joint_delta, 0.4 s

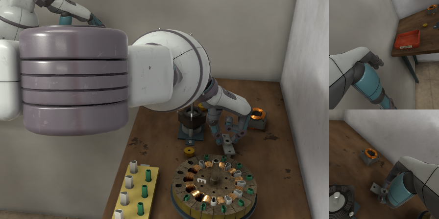R joints 124 40 -121 90 -124 58 -91, 868 -248 38, -1 -1 -100, 93 -36 0, 6, tips 22 40 153, 23 78 155, 9 55 79. L joints 49 9 5 128 11 -114 2, 642 263 138, 0 0 -100, -100 0 0, 119, tips 21 14 152, 30 -130 154, 6 -130 154. Torso joints 456. Base. Camera 377 -862 652, 37 74 -56, 89 -45 0

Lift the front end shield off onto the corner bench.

R495500500500490496508494t501504499i501496499m500500502 L500500500500500500500500 B500500500
